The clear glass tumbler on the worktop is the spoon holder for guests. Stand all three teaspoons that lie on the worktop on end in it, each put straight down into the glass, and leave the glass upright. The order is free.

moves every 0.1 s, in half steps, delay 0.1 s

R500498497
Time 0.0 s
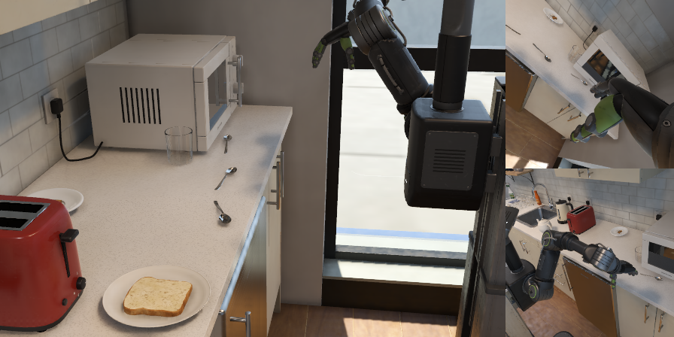C524 R556609687500600500402500517083t516498613i525600610m507602614r489602610l471598591e569571611

Ri499500500m500499500
Ri497500500m499483499r499492502l500498501
Ri495500500m499459487r498467499l501481506
Ri494500499m500452466r499447479l502457498
Ri495500499m500468462r500455457l503450477
Rm501487470r501478456l503467463
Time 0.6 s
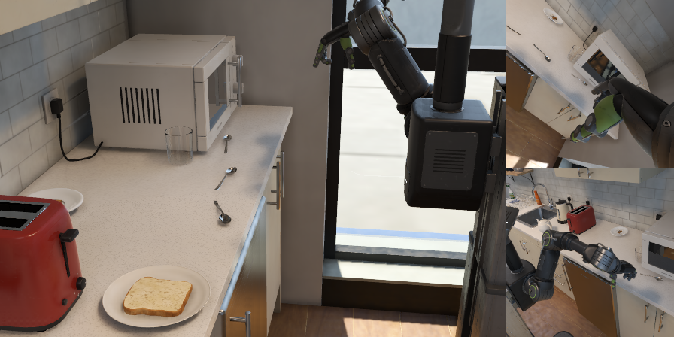C524 R556609687500600500402500517063t516498613i519600609m505556593r487557601l472566595e569571611

Rm501497489l501488469
Rm500499495
Rm500500497r500501497
hold
R496502499t500503500i499494501r500500499
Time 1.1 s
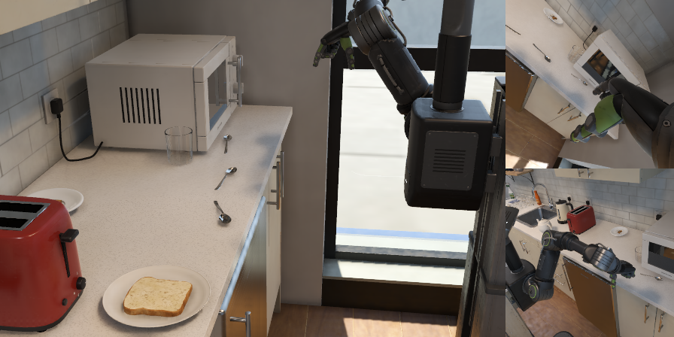C524 R556609687500600500402500517061t516498613i517600609m506550571r488546564l474544559e569571611

R477514504500502500500t500508499i499490498
R455530510501504501500t500511495
R431544515501504501500t500514500i501486499m500500499r500500499l500500499
R416554520501506501500t500501500i500500499m501500500r501500500
R412556521500508503500t500502498i500499500m500500501r500500501
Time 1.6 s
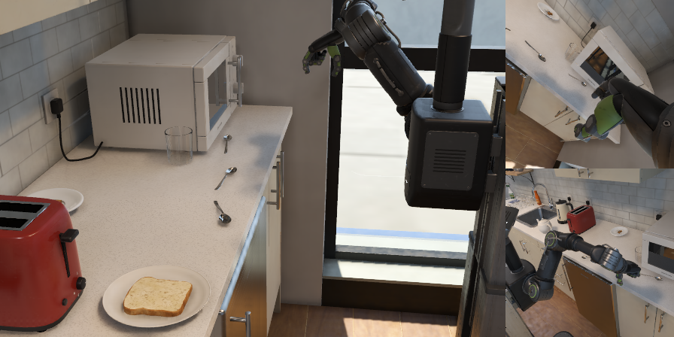C524 R545616689499600500402499520041t516511612i517586608m506550570r488546563l474544558e565573612

R412556521500508503500t500499496i500505499m500500501r500500501
R413556520503506503500t500500497i500503500
R413556520503506503500
R413556520502506504500
R413556520502508504500
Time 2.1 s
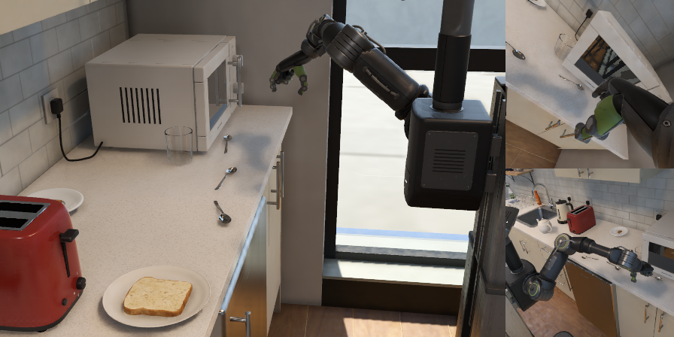C524 R522631696498600500403498526044t516510609i517590607m506550571r488546564l474543558e557582616

R413556520
R413554520501506501500
R412554521502508504500
R414554521502508504500
R427544517503506503500
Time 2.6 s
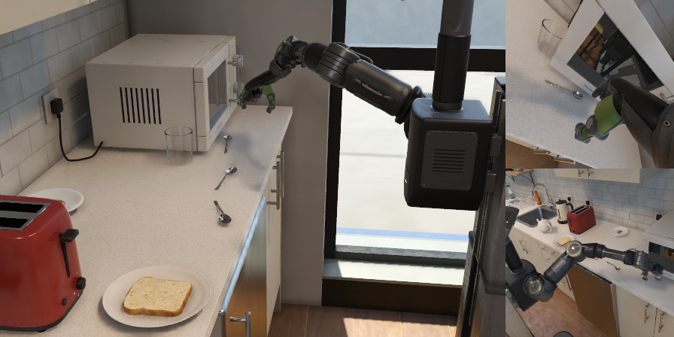C524 R498647702496600501405496532044t516510609i517590607m506550571r488546564l474543558e551594624

R447532510503504503500
R472516504
hold
hold
hold
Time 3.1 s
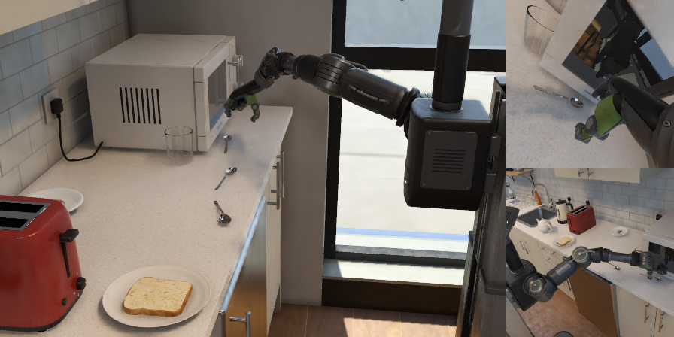C524 R489653705495600502406495534044t516510609i517590607m506550571r488546564l474543558e550603630

hold
hold
R503496497
R503494497
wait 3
R498518496
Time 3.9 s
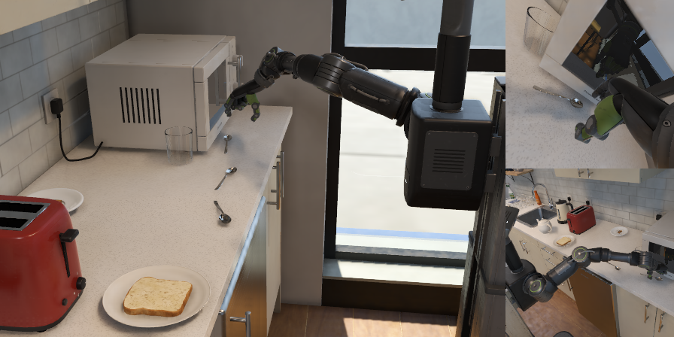C524 R489653705495600502406495534044t516510609i517590607m506550571r488546564l474543558e550603629

R496540493
R495558490
R494562492
R497556492
R501542496
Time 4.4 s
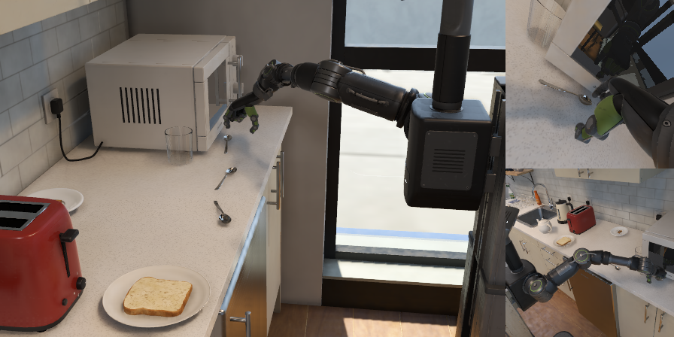C524 R487664704495600502406495534044t516510609i517590607m506550571r488546564l474543558e549607629

R501528499
R501516499
R503510497
hold
Rt501499500
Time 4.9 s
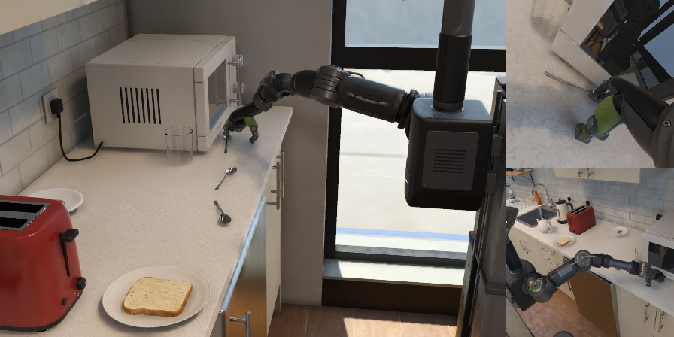C524 R487670703495600502406495534043t516511609i517590607m506550571r488546564l474543558e548610630

Rt501498500
R500508500499500499500
R500500500495500490500t501498501
R500494500494502480500t501498501
R508492500495502485500
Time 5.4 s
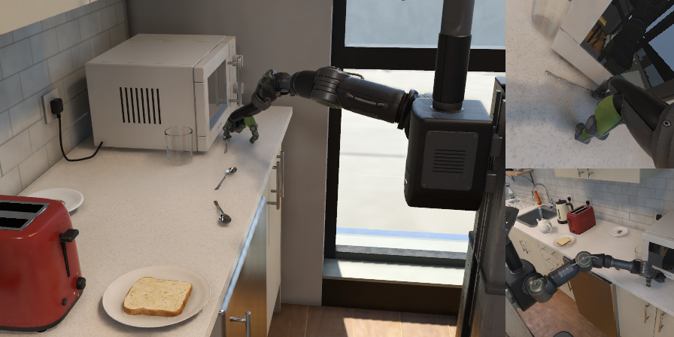C524 R487670703501600499406501534045t516510609i517591607m506550571r488546564l474543558e548611631

R521496495498504493500i500499500
R532498492500508500500t500501500
R539500487500510500500
R540500483500508500500i500498500
R536500482501508499500
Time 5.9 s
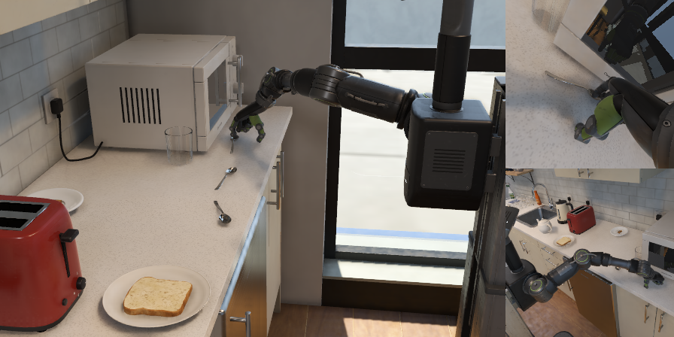C524 R494670702505600498408506540045t517510609i517591607m506550571r488546564l474543558e548609628

R525498488
R512494492499502499500
R503474497
R494452500501500501500t500502497i501497497
R478450509505500510500t501508489i502493490
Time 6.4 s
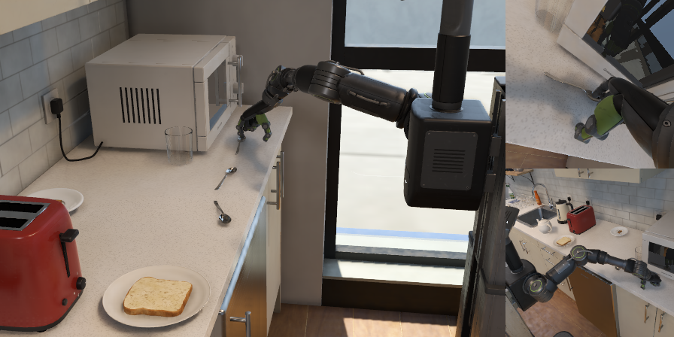C524 R498667700505600497410506542043t517510609i517589607m506550571r488546564l474543558e547605623

R461464518508502515500t501511489i502490491
R458484524508504518500t500504499i500498500m500500499r500500499
R462494520508502515500t501511498i501491499m500500498r500500498l501501499
R479498511505500510500t501501497i501498498m500500499r500500499l501500500
R493498502t501500496i501500496
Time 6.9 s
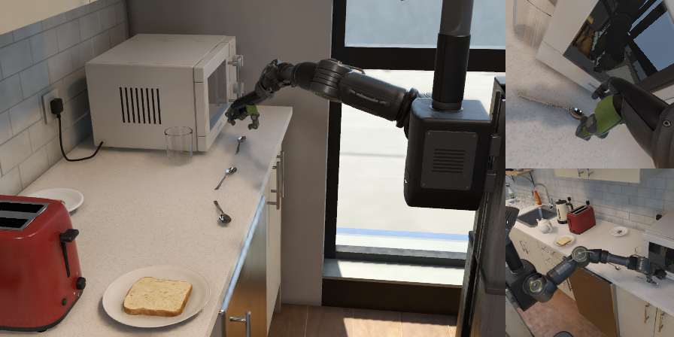C524 R488661705493600503410493544025t518522601i519578600m506550570r488546563l474544557e548605626

Ri500502499m500500501r500500501l500500501
Rt500500499i500501500
hold
R500502497500492500500
R500508497500484500500
R501514499501474501500
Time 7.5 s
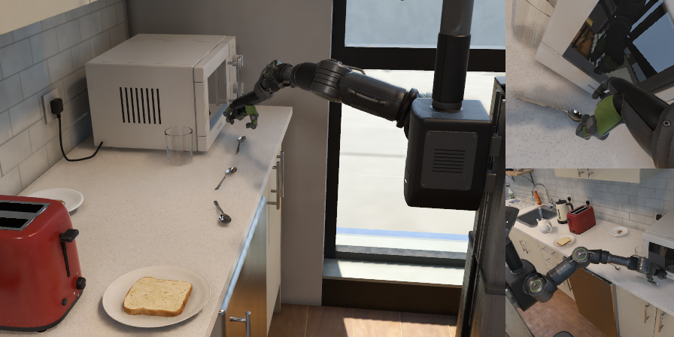C524 R488661705492600503409492541026t519522597i520579598m506550571r488546564l474544558e548605627

R501518499501468501500
R500520497500466500500
R500524497500468500500
R501530499500478500500
R503532497500490500500
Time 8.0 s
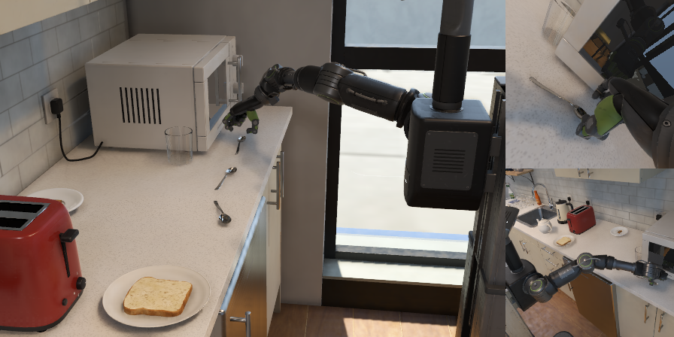C524 R488667705492600501402492515026t519522597i520579598m506550571r488546564l474544558e552610637

R501526496
R501518496
hold
R503500500
hold
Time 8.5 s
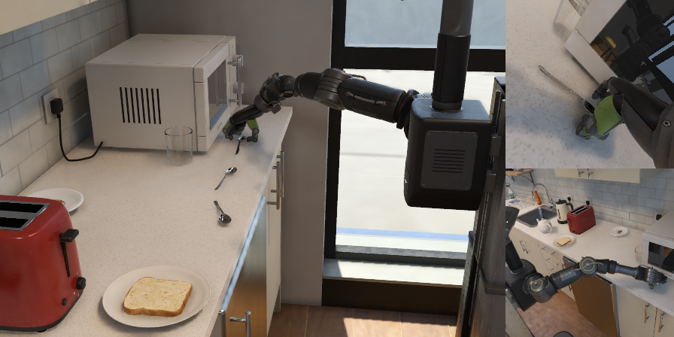C524 R487673705492600501401492511026t519522597i520579598m506550571r488546564l474544558e552614639

hold
Rt500502500i500497500
Rt500505500i501495500
hold
Ri501495500
Rt500502500i500495499
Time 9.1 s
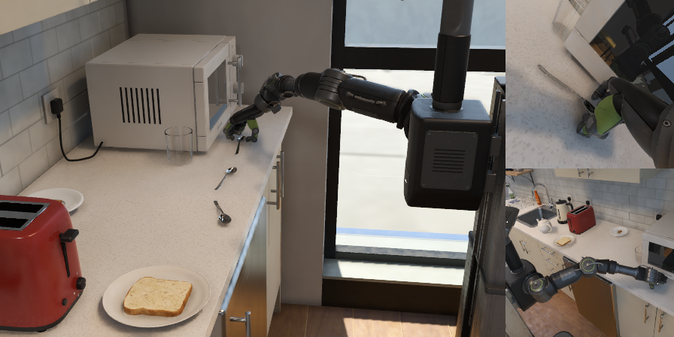C524 R488673705492600501401492511021t519525597i520575598m506550571r488546564l474544558e552614639

Rt500502500i500495499
Rt499502500i500495499
Rt500503500i501496500
Rt500503500i501496500
Rt500499500i500499500
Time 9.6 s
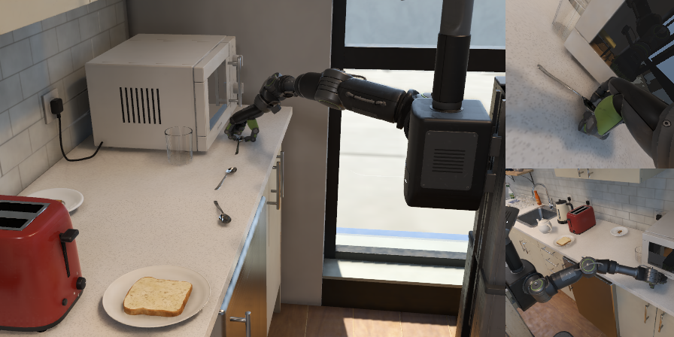C524 R487673705492600501401492511014t518529597i521568597m506550571r488546564l474544558e552614639

Rt500501499i500498499m500500499r500500499l500500499
Rt500504498i500496498m500500497r500500498l500500498
hold
R503490497t500501501i500499501m500500501r500500501l500500501
R503484497t500504501i501496500
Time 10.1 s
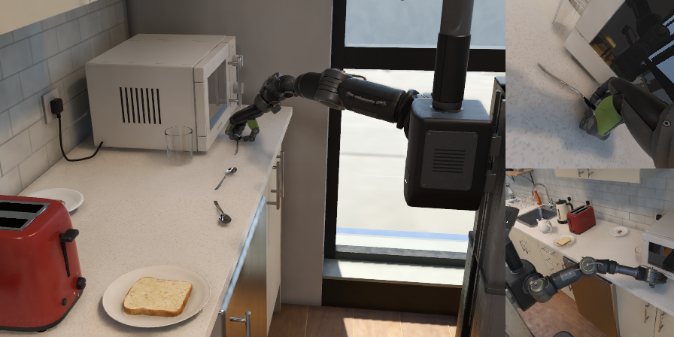C524 R488673705492600501401492511008t519532596i521564596m506550568r488546562l474544557e552614639

R503478497
R501482499t500504500i501495499
Rt500503500i500496499
Rt500503500i500496499
Rt500504500
